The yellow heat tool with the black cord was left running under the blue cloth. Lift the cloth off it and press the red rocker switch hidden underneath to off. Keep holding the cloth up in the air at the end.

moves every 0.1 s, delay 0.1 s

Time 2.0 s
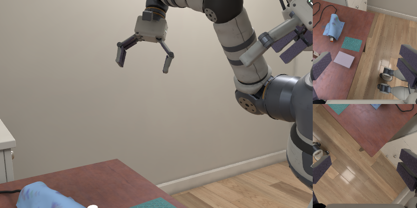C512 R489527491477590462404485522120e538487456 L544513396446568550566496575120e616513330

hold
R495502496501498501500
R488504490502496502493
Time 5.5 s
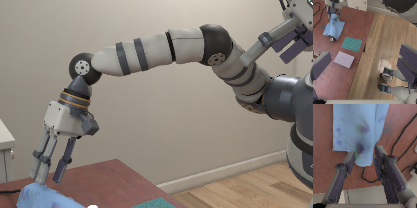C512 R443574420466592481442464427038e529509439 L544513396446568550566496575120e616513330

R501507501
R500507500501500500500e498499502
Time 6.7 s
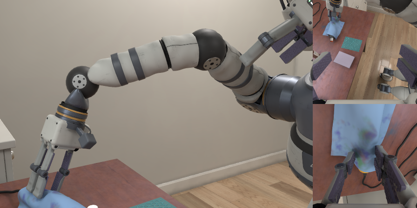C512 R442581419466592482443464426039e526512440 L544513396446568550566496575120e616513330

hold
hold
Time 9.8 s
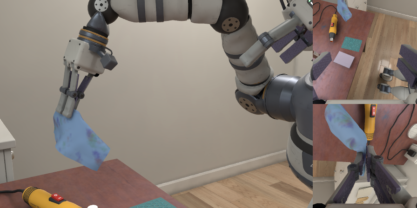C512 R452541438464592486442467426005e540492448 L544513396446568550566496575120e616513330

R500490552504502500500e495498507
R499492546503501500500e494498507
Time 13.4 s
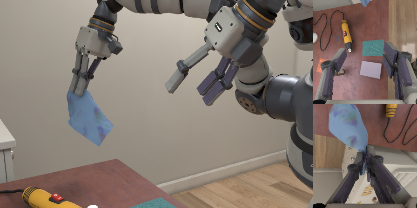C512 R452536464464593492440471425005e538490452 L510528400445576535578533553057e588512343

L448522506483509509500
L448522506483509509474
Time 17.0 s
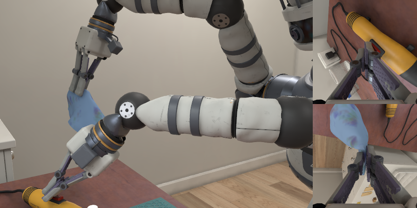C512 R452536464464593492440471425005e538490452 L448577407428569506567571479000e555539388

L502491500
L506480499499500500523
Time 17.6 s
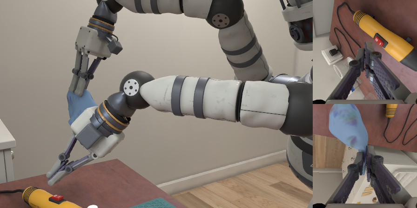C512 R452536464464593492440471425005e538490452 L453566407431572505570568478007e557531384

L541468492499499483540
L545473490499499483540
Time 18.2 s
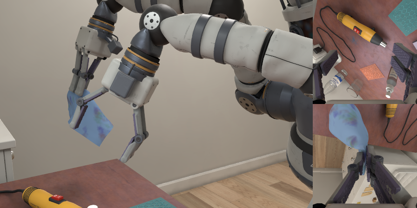C512 R452536464464593492440471425005e538490452 L476549402454589502586545477109e563516377

L512495497
L505498499500500497500
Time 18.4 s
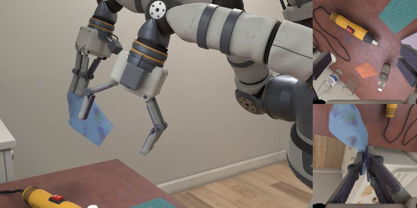C512 R452536464464593492440471425005e538490452 L481547400460591501589540477120e564514376

hold
hold
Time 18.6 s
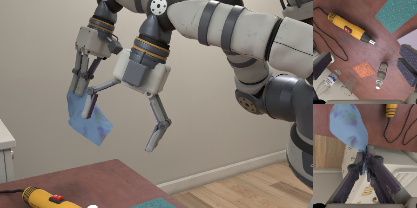C512 R452536464464593492440471425005e538490452 L482546400462592501590537477120e564514376

hold
hold
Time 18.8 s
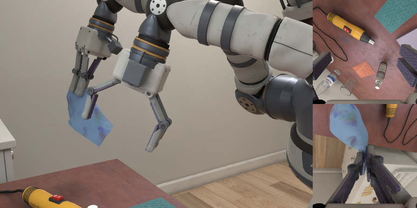C512 R452536464464593492440471425005e538490452 L482546400462592501590537477120e564514376

hold
hold
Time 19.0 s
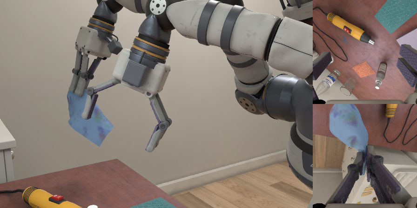C512 R452536464464593492440471425005e538490452 L482546400462592501590537477120e564514376

hold
hold
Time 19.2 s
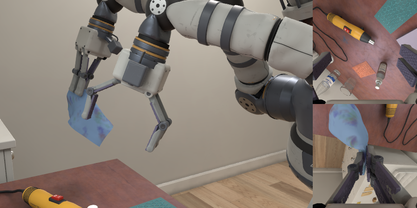C512 R452536464464593492440471425005e538490452 L482546400462592501590537477120e564514376

hold
hold
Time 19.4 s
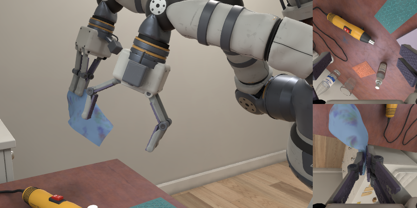C512 R452536464464593492440471425005e538490452 L482546400462592501590537477120e564514376

done
